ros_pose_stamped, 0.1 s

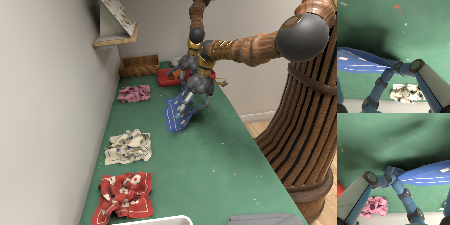R 581 -114 92, 26 0 -97, 71 68 19, 0, tips 0 -8 177, 146 0 157, 1 5 171, -146 0 158. L 580 156 91, 26 0 -97, -72 66 -19, 0, tips 0 5 175, 146 0 158, 0 -14 175, -146 0 157. Base. Camera 706 1048 644, -1 -85 -52, -99 7 -10
right_pose: {position: {x: 0.5810, y: -0.1137, z: 0.0918}, orientation: {x: 0.398, y: 0.908, z: 0.054, w: 0.118}}
right_gripper: {position: 0.0000}
right_thumb: {thumb_x: 0.0000, thumb_y: -0.0080, thumb_z: 0.1774}
right_index: {index_x: 0.1459, index_y: -0.0002, index_z: 0.1575}
right_middle: {middle_x: 0.0013, middle_y: 0.0054, middle_z: 0.1710}
right_ring: {ring_x: -0.1460, ring_y: -0.0002, ring_z: 0.1575}
left_pose: {position: {x: 0.5795, y: 0.1561, z: 0.0908}, orientation: {x: -0.408, y: 0.904, z: -0.053, w: 0.119}}
left_gripper: {position: 0.0000}
left_thumb: {thumb_x: 0.0000, thumb_y: 0.0052, thumb_z: 0.1754}
left_index: {index_x: 0.1457, index_y: 0.0000, index_z: 0.1576}
left_middle: {middle_x: 0.0003, middle_y: -0.0138, middle_z: 0.1746}
left_ring: {ring_x: -0.1459, ring_y: -0.0001, ring_z: 0.1574}
base: {forward: 0.0000, left: 0.0000, turn_left: 0.000}

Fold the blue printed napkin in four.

right_pose: {position: {x: 0.5651, y: -0.1133, z: 0.0823}, orientation: {x: 0.397, y: 0.907, z: 0.058, w: 0.130}}
right_thumb: {thumb_x: 0.0000, thumb_y: -0.0012, thumb_z: 0.1732}
right_index: {index_x: 0.1461, index_y: -0.0002, index_z: 0.1572}
right_middle: {middle_x: 0.0003, middle_y: -0.0039, middle_z: 0.1644}
right_ring: {ring_x: -0.1465, ring_y: -0.0003, ring_z: 0.1571}
left_pose: {position: {x: 0.5646, y: 0.1565, z: 0.0812}, orientation: {x: -0.407, y: 0.902, z: -0.056, w: 0.132}}
left_thumb: {thumb_x: 0.0000, thumb_y: 0.0012, thumb_z: 0.1730}
left_index: {index_x: 0.1460, index_y: 0.0000, index_z: 0.1573}
left_middle: {middle_x: 0.0000, middle_y: -0.0050, middle_z: 0.1693}
left_ring: {ring_x: -0.1459, ring_y: -0.0001, ring_z: 0.1573}
base: {forward: 0.0000, left: 0.0001, turn_left: 0.000}
